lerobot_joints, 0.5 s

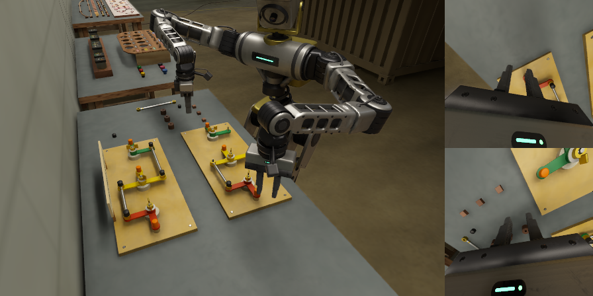R joints 118 56 -115 131 -79 78 -67, 325 -195 945, 0 1 -100, 67 74 0, 30. L joints 87 49 -75 78 -95 101 50, 521 319 966, 1 0 -100, 38 -92 0, 28. Torso joints 374. Base. Camera 1008 621 1496, -60 -56 -58, -68 74 -1
{"right_j1.pos": 118.4, "right_j2.pos": 55.8, "right_j3.pos": -115.5, "right_j4.pos": 131.5, "right_j5.pos": -79.0, "right_j6.pos": 78.4, "right_j7.pos": -67.1, "right_grip.pos": 28, "left_j1.pos": 86.5, "left_j2.pos": 48.9, "left_j3.pos": -75.2, "left_j4.pos": 77.5, "left_j5.pos": -95.1, "left_j6.pos": 101.0, "left_j7.pos": 50.3, "left_grip.pos": 25, "t1.pos": 373.5, "forward.pos": 0.0, "left.pos": 0.0, "turn_left.pos": 0.0}

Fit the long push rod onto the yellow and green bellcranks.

{"right_j1.pos": 123.8, "right_j2.pos": 83.6, "right_j3.pos": -119.4, "right_j4.pos": 131.0, "right_j5.pos": -84.8, "right_j6.pos": 91.0, "right_j7.pos": -103.0, "right_grip.pos": 28, "left_j1.pos": 86.4, "left_j2.pos": 48.9, "left_j3.pos": -75.2, "left_j4.pos": 77.6, "left_j5.pos": -95.1, "left_j6.pos": 100.8, "left_j7.pos": 50.3, "left_grip.pos": 25, "t1.pos": 374.6, "forward.pos": 0.0, "left.pos": 0.0, "turn_left.pos": 0.0}
